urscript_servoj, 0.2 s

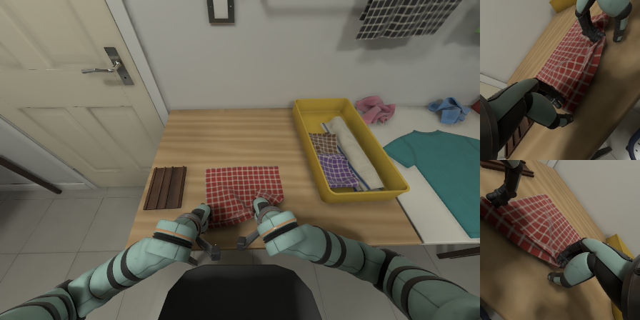R joints 26 26 -57 135 45 -132 110, 318 -56 20, -2 0 -100, 99 11 -2, 20, tips 13 25 104, 17 56 104, 3 58 105. L joints 14 29 -49 143 43 -127 96, 296 100 20, -6 1 -100, -99 14 6, 22, tips 13 -22 105, 18 -56 105, 3 -57 105. Torso joints 235. Base. Head 0 46. Camera 141 0 551, 59 0 -80, 0 -100 0
servoj([0.4527, 0.4461, -1.0019, 2.3636, 0.7893, -2.3007, 1.9129]) # right
rq_move(193) # right
set_thumb([0.013, 0.025, 0.104]) # right
set_index([0.017, 0.056, 0.104]) # right
set_middle([0.003, 0.058, 0.105]) # right
servoj([0.2481, 0.5062, -0.8542, 2.4876, 0.7423, -2.2251, 1.6840]) # left
rq_move(186) # left
set_thumb([0.013, -0.022, 0.105]) # left
set_index([0.018, -0.056, 0.105]) # left
set_middle([0.003, -0.057, 0.105]) # left
set_torso([0.235])
set_base([0.000, 0.000, 0.0000])
set_head([-0.0010, 0.7990])

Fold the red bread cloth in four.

servoj([0.4527, 0.4482, -0.9822, 2.3781, 0.8333, -2.3119, 1.8929]) # right
rq_move(143) # right
set_thumb([0.013, 0.016, 0.104]) # right
set_index([0.017, 0.068, 0.104]) # right
set_middle([0.004, 0.070, 0.104]) # right
servoj([0.2449, 0.4736, -0.8343, 2.4921, 0.7802, -2.2867, 1.6879]) # left
rq_move(163) # left
set_thumb([0.013, -0.017, 0.105]) # left
set_index([0.018, -0.061, 0.105]) # left
set_middle([0.003, -0.062, 0.105]) # left
